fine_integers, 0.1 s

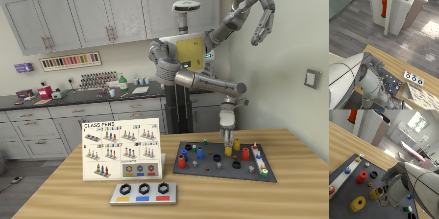R 627 -161 90, 0 -1 -100, 64 -77 1, 49, tips 13 18 134, 25 84 136, 6 83 135, -11 43 72. L 693 -203 585, -42 -54 -73, -79 -17 59, 104, tips 9 10 133, 25 -112 135, 6 -113 135, -11 -113 131. Base. Camera 1109 -708 593, -83 38 -40, 46 88 -12
62723,-16111,8951,29469,10682,-28,4906,1328,1824,13391,2540,8355,13560,639,8346,13542,-1110,4311,7181,69294,-20323,58513,19637,-13599,-607,10370,877,990,13310,2490,-11247,13484,650,-11255,13531,-1137,-11320,13130,0,0,0

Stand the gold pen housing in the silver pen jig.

62711,-16157,8036,29470,10685,-28,4077,1429,2277,13391,2539,7848,13560,639,7888,13542,-1134,4314,7133,69303,-20327,58509,19637,-13599,-607,10370,877,987,13310,2492,-11247,13484,650,-11253,13532,-1137,-11320,13130,7,-2,5
